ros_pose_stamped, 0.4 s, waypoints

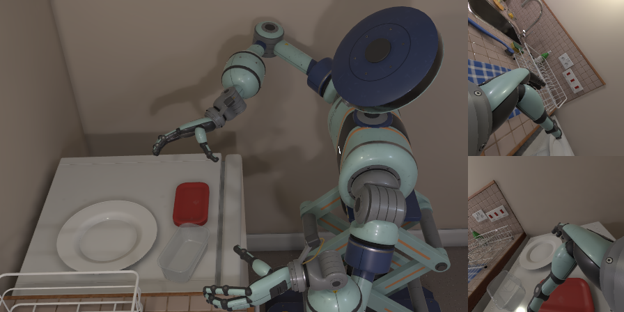R 535 -13 164, 17 83 -54, 99 -13 11, 96, tips 15 -36 106, 21 130 107, 4 130 108, -13 131 104. L 411 437 236, 86 -51 -5, -51 -86 11, 96, tips 15 12 123, 21 -106 124, 4 -106 125, -13 -107 122. Camera 328 1273 1227, 4 -77 -63, -100 -1 -5
right_pose: {position: {x: 0.5353, y: -0.0133, z: 0.1639}, orientation: {x: -0.643, y: -0.597, z: -0.390, w: 0.280}}
right_gripper: {position: 0.0960}
right_thumb: {thumb_x: 0.0153, thumb_y: -0.0364, thumb_z: 0.1060}
right_index: {index_x: 0.0211, index_y: 0.1295, index_z: 0.1068}
right_middle: {middle_x: 0.0038, middle_y: 0.1302, middle_z: 0.1079}
right_ring: {ring_x: -0.0127, ring_y: 0.1310, ring_z: 0.1043}
left_pose: {position: {x: 0.4109, y: 0.4366, z: 0.2359}, orientation: {x: 0.707, y: -0.154, z: 0.654, w: 0.219}}
left_gripper: {position: 0.0960}
left_thumb: {thumb_x: 0.0150, thumb_y: 0.0120, thumb_z: 0.1231}
left_index: {index_x: 0.0211, index_y: -0.1056, index_z: 0.1242}
left_middle: {middle_x: 0.0039, middle_y: -0.1062, middle_z: 0.1253}
left_ring: {ring_x: -0.0126, ring_y: -0.1069, ring_z: 0.1215}

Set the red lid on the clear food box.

right_pose: {position: {x: 0.5397, y: -0.0231, z: 0.0718}, orientation: {x: -0.633, y: -0.663, z: -0.313, w: 0.249}}
right_thumb: {thumb_x: 0.0152, thumb_y: -0.0366, thumb_z: 0.1058}
right_index: {index_x: 0.0210, index_y: 0.1302, index_z: 0.1073}
right_middle: {middle_x: 0.0039, middle_y: 0.1297, middle_z: 0.1086}
right_ring: {ring_x: -0.0126, ring_y: 0.1306, ring_z: 0.1047}
left_pose: {position: {x: 0.4112, y: 0.4365, z: 0.2358}, orientation: {x: 0.707, y: -0.155, z: 0.654, w: 0.219}}
